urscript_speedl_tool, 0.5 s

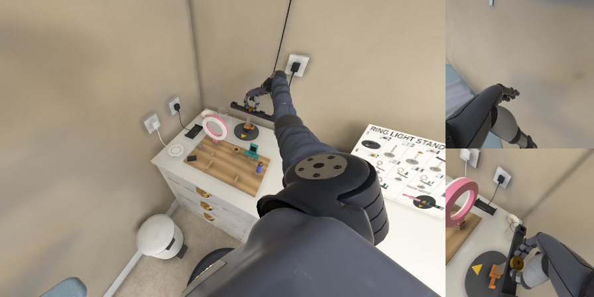R 164 506 749, -2 100 1, -76 -2 65, 27, tips 15 25 124, 24 67 126, 6 68 125, -10 40 66, -22 39 59. L -625 275 -131, -35 61 70, 89 0 45, 96, tips 15 12 123, 21 -106 124, 4 -106 125, -13 -107 122, -28 -104 102. Base. Head -42 49. Camera 704, 0 76 65, 100 0 0

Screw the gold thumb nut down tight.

speedl(in_tool([0.000, 0.001, 0.001, 0.01, 0.02, 1.50]), a=5) # right
rq_move(231) # right
set_thumb([0.000, 0.016, -0.003]) # right
set_index([-0.001, -0.009, -0.002]) # right
set_middle([0.000, -0.007, -0.003]) # right
set_ring([0.000, 0.000, -0.009]) # right
set_little([0.002, 0.000, -0.007]) # right
speedl(in_tool([0.000, 0.000, 0.000, 0.00, 0.00, 0.00]), a=5) # left
rq_move(0) # left
set_thumb([0.000, 0.000, 0.000]) # left
set_index([0.000, 0.000, 0.000]) # left
set_middle([0.000, 0.000, 0.000]) # left
set_ring([0.000, 0.000, 0.000]) # left
set_little([0.000, 0.000, 0.000]) # left
set_base([0.000, 0.000, 0.000])
set_head([0.00, 0.00])
